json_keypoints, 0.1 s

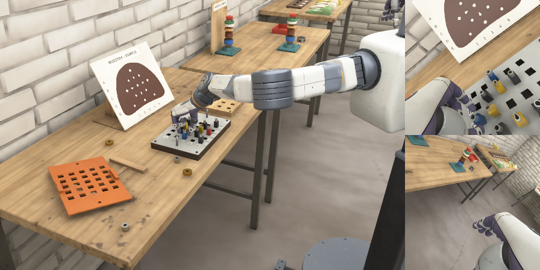R 398 -340 328, 0 0 -100, 88 -48 0, 96, tips 15 -12 123, 21 106 124, 4 106 125, -13 107 122, -28 104 102. L 381 602 55, 2 2 -100, -79 -61 -3, 13, tips 15 -27 124, 15 -67 126, 6 -43 69, -10 -41 62, -21 -39 57. Base. Camera -732 1107 726, 77 -40 -49, -46 -89 0
{"right": {"points": [397.8, -340.2, 447.6, 347.1, -312.6, 327.4, 449.1, -367.8, 327.7], "thumb": [14.9, -12.0, 123.1], "index": [21.1, 105.6, 124.2], "middle": [3.9, 106.3, 125.3], "ring": [-12.5, 106.7, 121.6], "little": [-28.1, 104.4, 102.2]}, "left": {"points": [378.1, 599.2, 174.7, 367.9, 592.0, 54.2, 393.8, 612.1, 55.3], "thumb": [14.9, -27.1, 124.0], "index": [14.8, -66.9, 125.7], "middle": [6.5, -42.9, 69.2], "ring": [-9.9, -41.0, 62.3], "little": [-21.5, -39.4, 56.9]}, "base": [0.0, 0.0, 0.000]}

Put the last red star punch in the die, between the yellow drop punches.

{"right": {"points": [397.3, -340.3, 447.5, 346.6, -312.8, 327.4, 448.6, -368.0, 327.7]}, "left": {"points": [390.1, 580.7, 205.3, 380.3, 571.5, 84.9, 403.6, 594.1, 85.7], "thumb": [15.0, -26.6, 124.1], "index": [14.7, -66.4, 125.7], "middle": [6.5, -42.8, 70.3], "ring": [-10.0, -41.4, 64.2], "little": [-20.7, -39.6, 59.4]}, "base": [0.1, 0.1, 0.000]}
